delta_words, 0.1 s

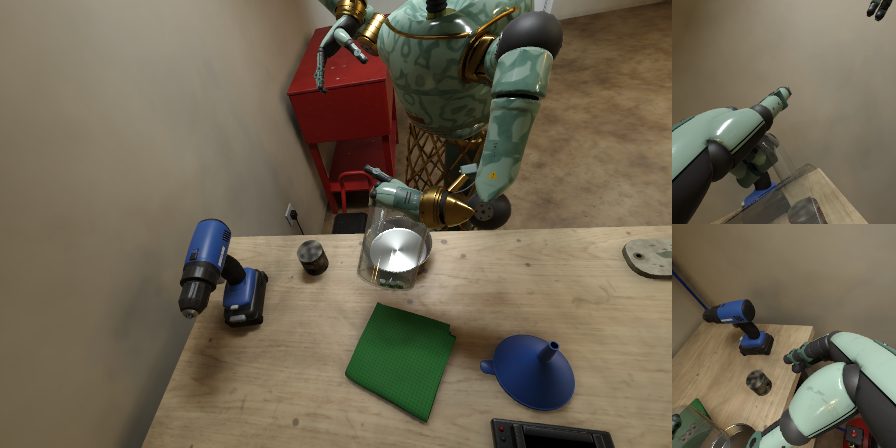R -51 274 625, 17 48 -86, -94 35 1, 81, tips 13 -10 103, 18 89 104, 3 90 105. L -24 417 395, -48 72 50, 81 59 -8, 0, tips 56 -80 67, 19 -37 50, 4 -38 46. Camera 603, -17 75 64, 97 22 0

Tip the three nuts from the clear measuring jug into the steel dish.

R right 1 tipaway 0 L right 2 down 11 away 14 tipnear 6 tipleft 6t498500500i501498497m500497498
